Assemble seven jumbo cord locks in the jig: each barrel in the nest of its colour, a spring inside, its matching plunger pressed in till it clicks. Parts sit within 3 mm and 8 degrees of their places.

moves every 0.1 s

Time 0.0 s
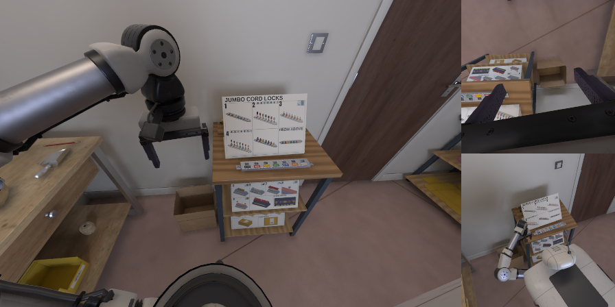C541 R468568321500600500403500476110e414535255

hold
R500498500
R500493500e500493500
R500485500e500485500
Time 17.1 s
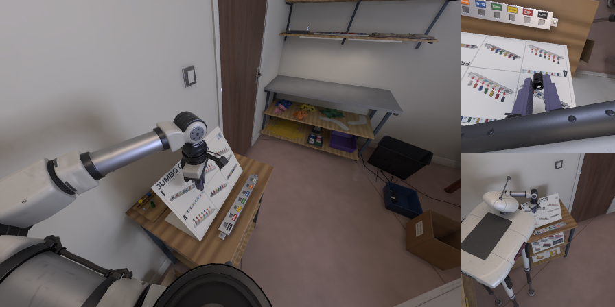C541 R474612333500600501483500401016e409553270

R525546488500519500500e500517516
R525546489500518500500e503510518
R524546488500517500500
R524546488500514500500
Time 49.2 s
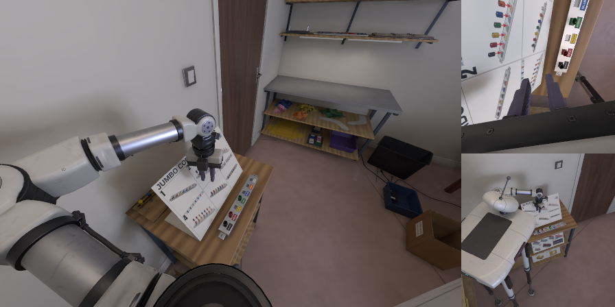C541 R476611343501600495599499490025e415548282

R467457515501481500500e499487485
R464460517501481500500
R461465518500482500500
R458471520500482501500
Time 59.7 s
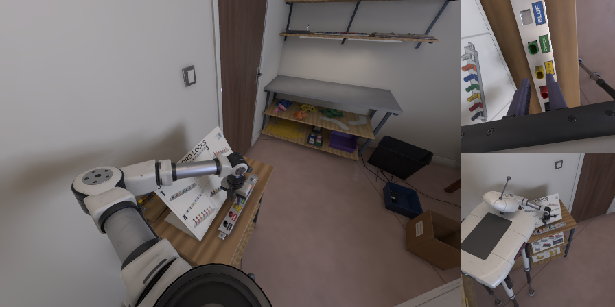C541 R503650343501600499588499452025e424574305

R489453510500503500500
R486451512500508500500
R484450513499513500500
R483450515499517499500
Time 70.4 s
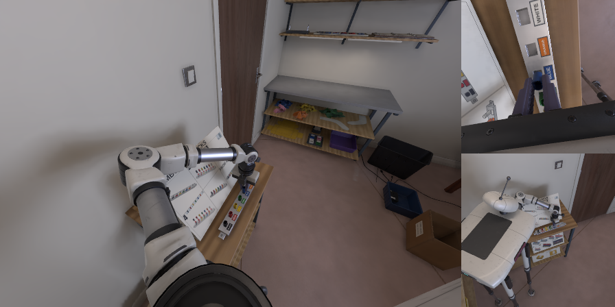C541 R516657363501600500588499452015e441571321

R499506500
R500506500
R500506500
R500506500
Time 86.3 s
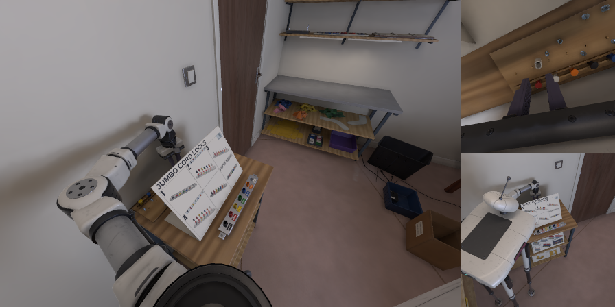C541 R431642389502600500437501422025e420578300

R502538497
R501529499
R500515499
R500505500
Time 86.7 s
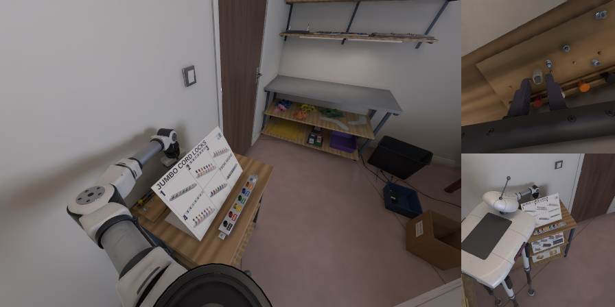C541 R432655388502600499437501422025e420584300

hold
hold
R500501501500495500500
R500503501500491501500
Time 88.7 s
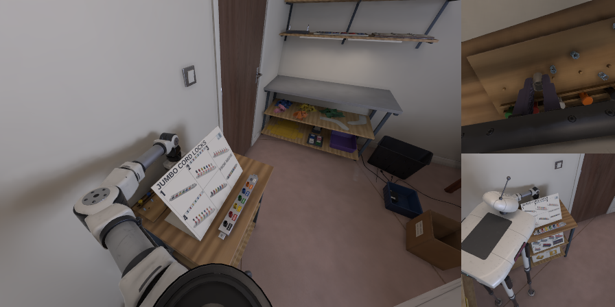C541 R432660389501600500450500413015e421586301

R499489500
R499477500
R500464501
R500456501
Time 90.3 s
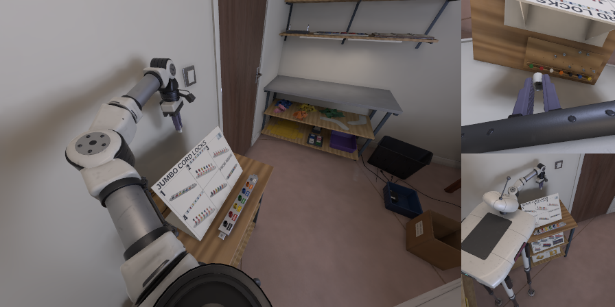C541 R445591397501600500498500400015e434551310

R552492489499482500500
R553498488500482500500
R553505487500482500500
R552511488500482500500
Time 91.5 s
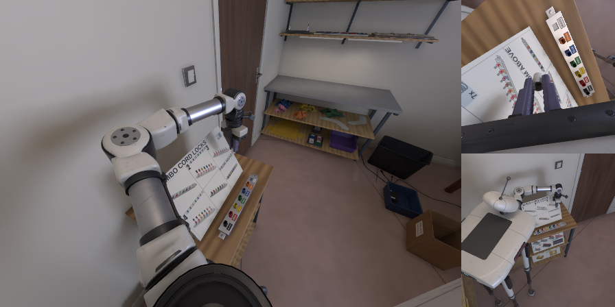C541 R502613386501600499568499426015e444555319

R532545498501482500500
R532545498501483500500
R531546498500486500500
R529546499500489500500
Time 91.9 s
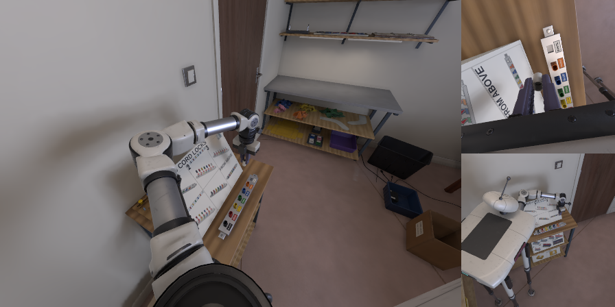C541 R517635384501600499585499447015e451563326

R525545499
R520543498
R511537499
R504528500
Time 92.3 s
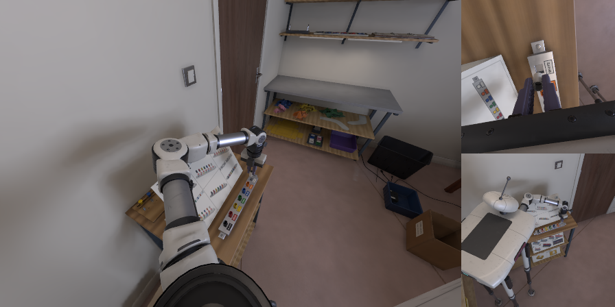C541 R526651384501600499588499452015e457573330

R501515500
hold
hold
hold
R500501500
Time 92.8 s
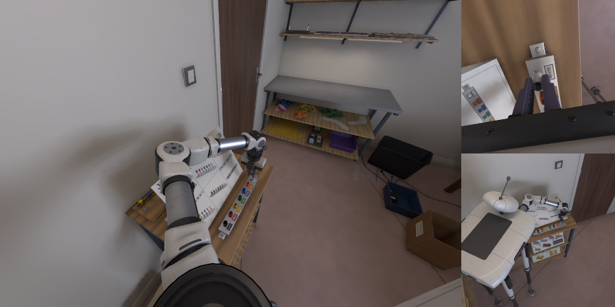C541 R526657384501600499588499452015e458575330

R501503499
R501505499
R501506500
R500506500
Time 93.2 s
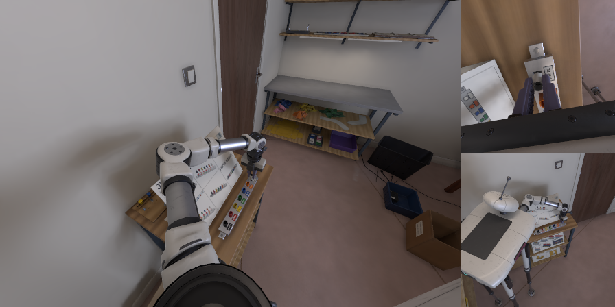C541 R526658383501600499588499452015e458576331

R500505500
R500505500
R500506500
hold
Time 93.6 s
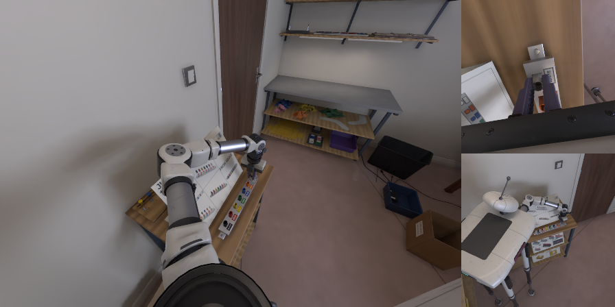C541 R527660383501600499587499452015e458577331

hold
hold
R500500500500500500510
R500500500500500500507
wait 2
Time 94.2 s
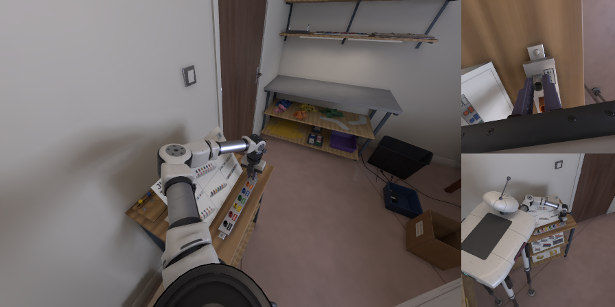C541 R527661383501600499587499452016e458577331

hold
hold
hold
hold
R500490500
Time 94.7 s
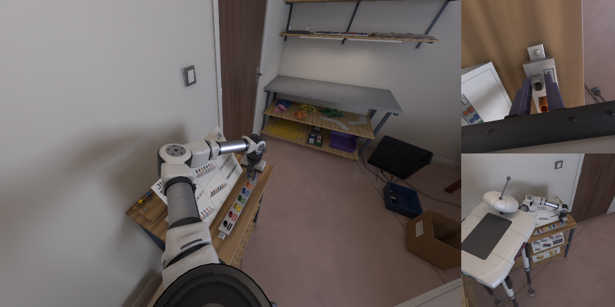C541 R527661383501600499587499452022e458577331

R499478500
R493465500
R486458499500500500497
R478455499
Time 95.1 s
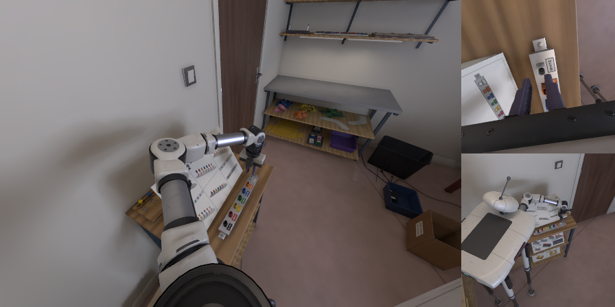C541 R524648383501600500588499452022e455570329

R473455499
R470455499
R468456498
R467456498
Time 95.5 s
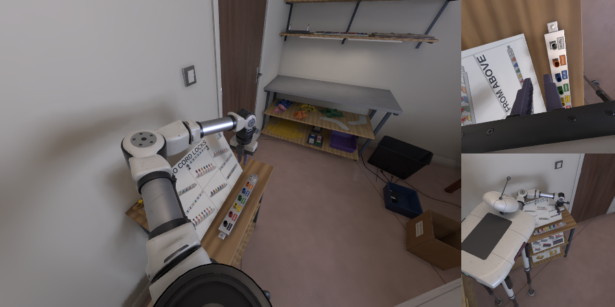C541 R511629383501600500587499452019e446559322

R467456499
R467456499500500499500
R466457499
R464459499
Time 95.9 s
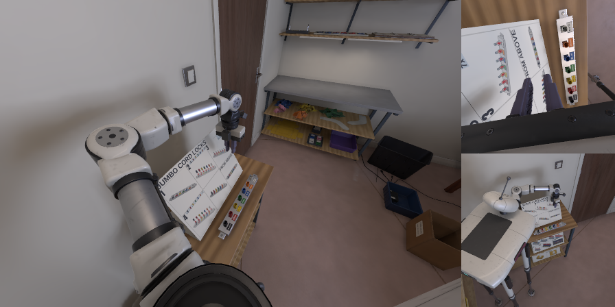C541 R497611383502600500588499452019e438551314

R463461500
R460464502
R457468503
R453475504
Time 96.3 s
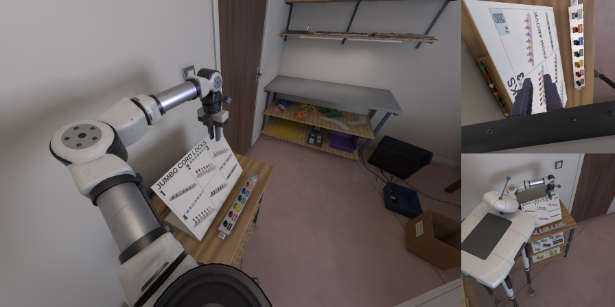C541 R480595383502600500588499452019e433545307

R450483506
R448496507
R449509507
R453523504
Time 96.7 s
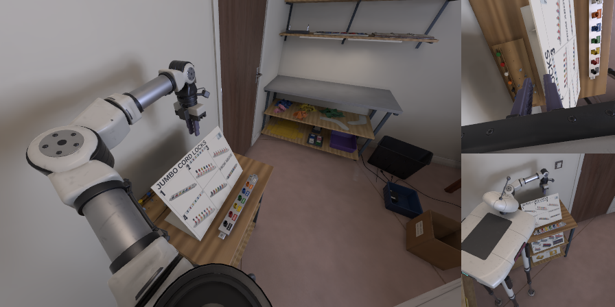C541 R459592386502600500587498452019e429546302

R459533501
R467541498
R472546496
R476548494
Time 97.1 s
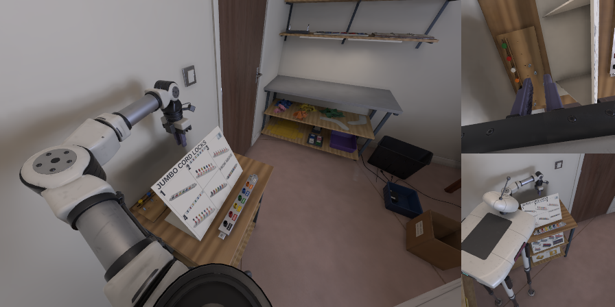C541 R445606386502600500587498452019e423555299

R478549493
R481550493
R483551493
R484552494
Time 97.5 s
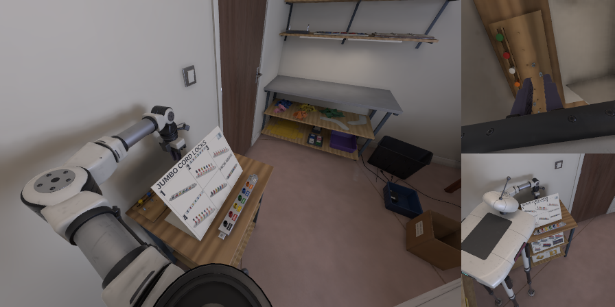C541 R436630383502600500587498452019e418565295

R486551495
R490549496
R493546497
R497538498
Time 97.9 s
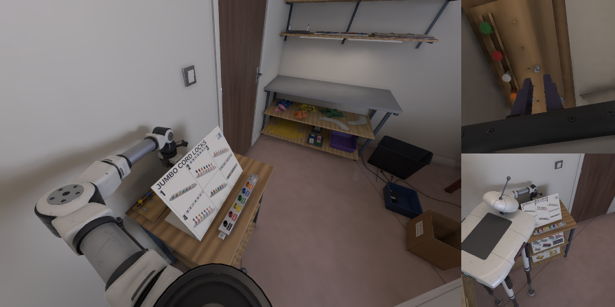C541 R431651381502600500588498452019e416575294

R499529499
R500515500
R500505500
hold
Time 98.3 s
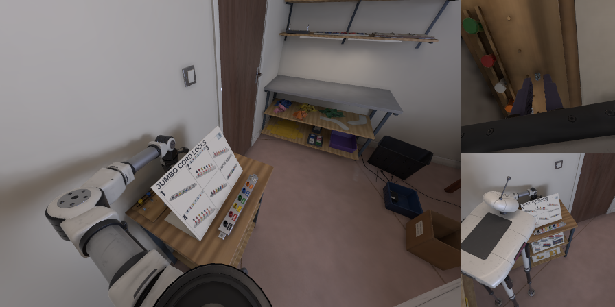C541 R431658381502600500587498452019e416579295

hold
R500501500
R500504501
R500508501
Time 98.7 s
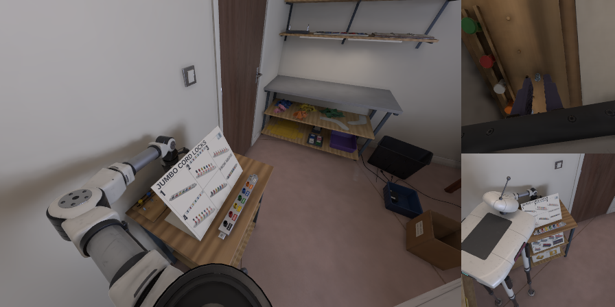C541 R431660381502600500588498452019e416580295

R500510500
R500508500
R500505500
hold
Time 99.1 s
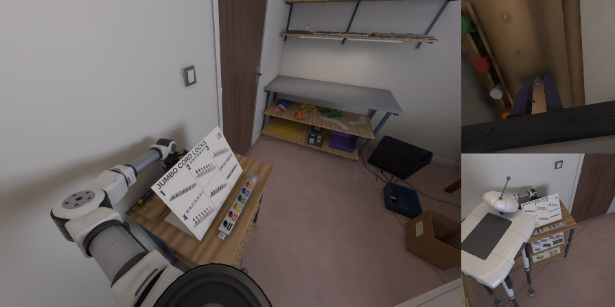C541 R431663381502600500588498452019e417582295

hold
R500500500500499500481
hold
hold
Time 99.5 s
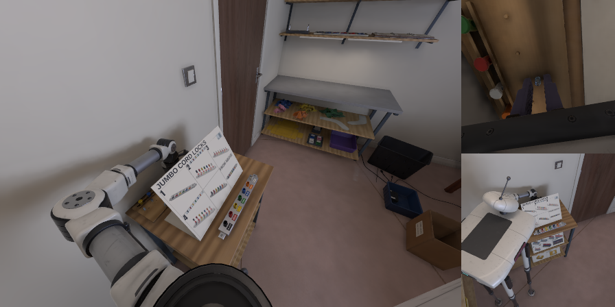C541 R431663381502600500588498452019e417582295

hold
hold
hold
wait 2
R500489500
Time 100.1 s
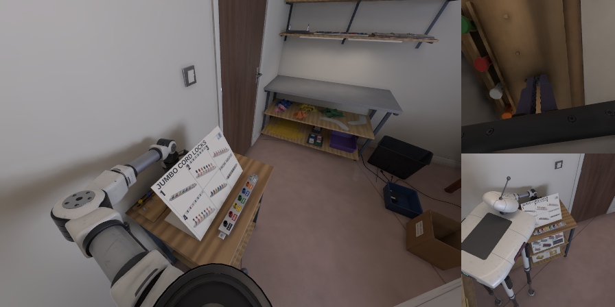C541 R431663381502600500588498452008e417582295

R500477501
R500464501
R501457501
R504451502
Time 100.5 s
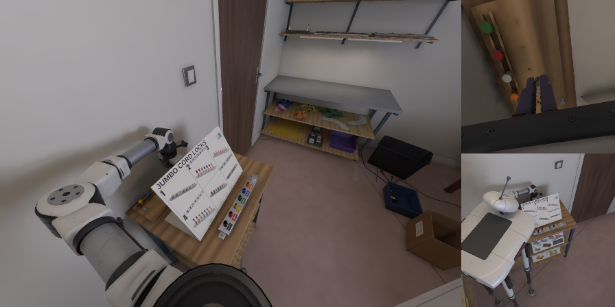C541 R431649382502600501588499452008e416574294

R508449503
R512448505e505477504
R515449506e507479507
R517450506
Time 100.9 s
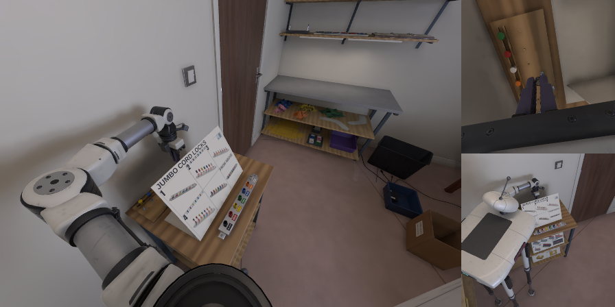C541 R437625384501600500588499452008e418564295

R519451507
R521452507
R523453507
R527455506
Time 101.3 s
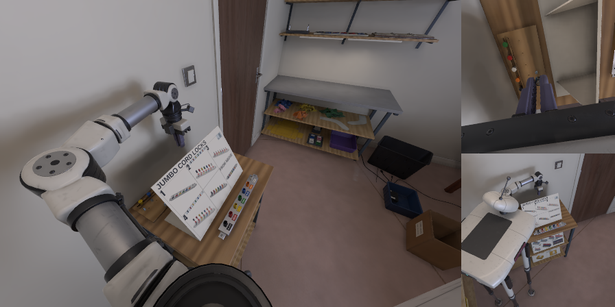C541 R445605386501600500588499452008e423554299

R533458504
R539465501
R545474498
R549487495
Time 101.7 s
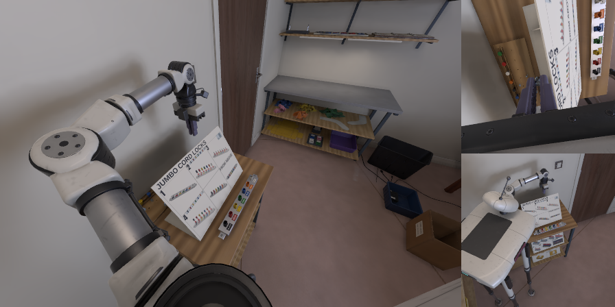C541 R463591386501600500588499452008e429546303

R551500492
R551512493
R549521495
R545529496
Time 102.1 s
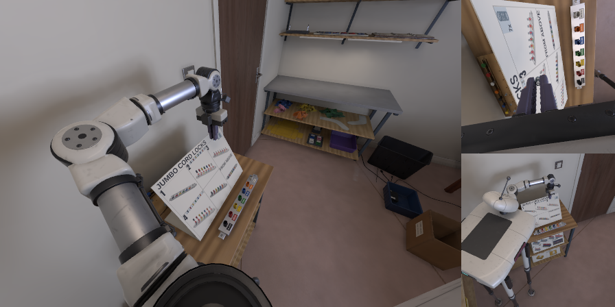C541 R484597383501600500588499452008e434546308

R542534498
R539537499
R537540500
R535541500
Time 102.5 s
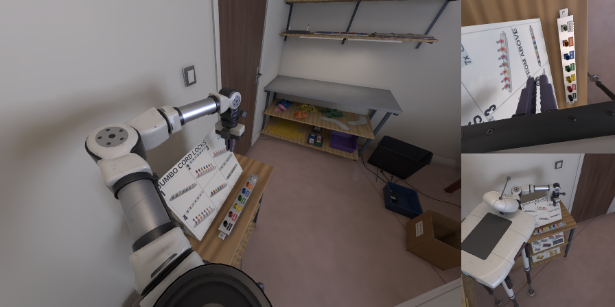C541 R500613383501600499588499452008e439552315

R535542501
R534543501
R533543501
R532543501501501500500
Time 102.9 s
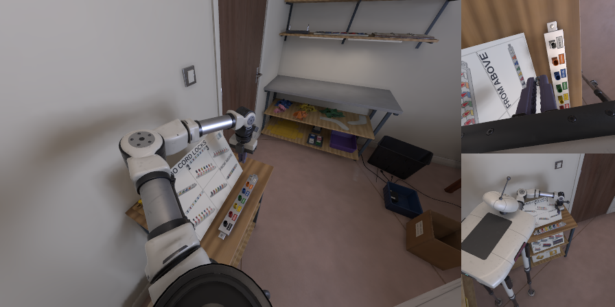C541 R514632383501600499588498452008e446560323

R531543501
R528543501
R523541501500500500500
R514535500
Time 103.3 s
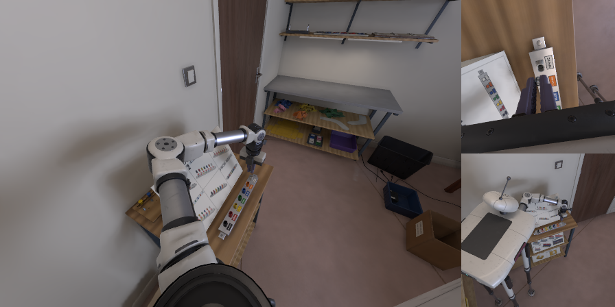C541 R525649383501600499588499452008e455569329

R507527500
R502515499
hold
hold
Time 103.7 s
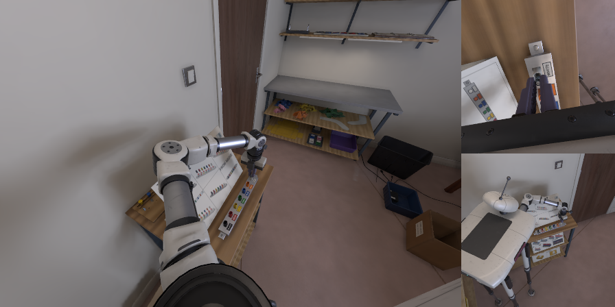C541 R526655383501600500588499452008e457573330

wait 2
R500501501
R500502502
R500504501
R500505500
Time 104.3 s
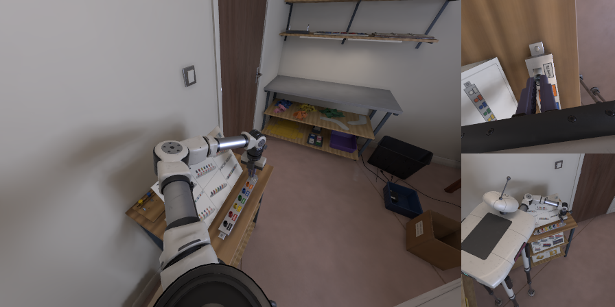C541 R526655383501600500588499452008e457574330

R500506500
R500506500
hold
hold
